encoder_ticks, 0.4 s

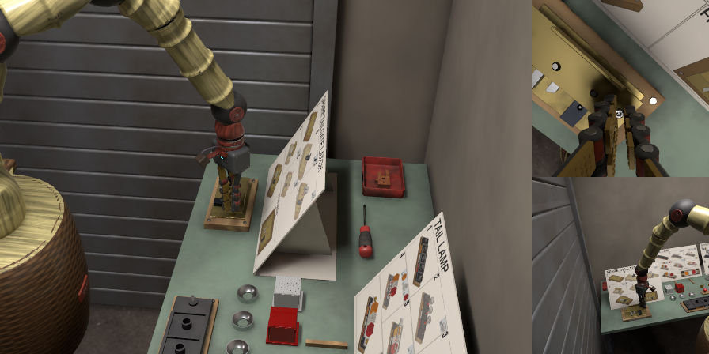R joints -31 24 39 87 -1 30 -10, 505 287 61, 0 -1 -100, 66 -75 0, 6. Torso joints 263. Base. Camera 647 -972 1078, -4 80 -59, 100 5 0
1692,2323,2496,3036,2042,2384,1935,6,263,0,0,2048

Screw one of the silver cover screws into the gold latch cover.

1693,2317,2497,3040,2047,2382,2323,21,263,0,0,2048
